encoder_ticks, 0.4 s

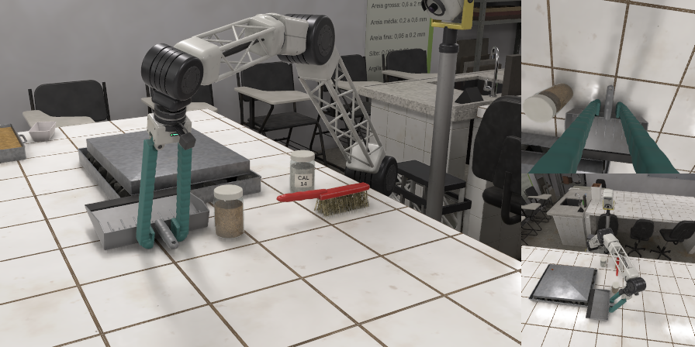R joints -32 40 57 -16 92 -62, 923 397 29, 2 -31 -95, 100 7 0, 52. Torso joints 102. Camera 1247 1643 609, -40 -86 -33, -91 42 -1
1690,2498,2694,1867,3096,1341,52,102

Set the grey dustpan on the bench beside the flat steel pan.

1688,2499,2686,1868,3103,1341,64,102
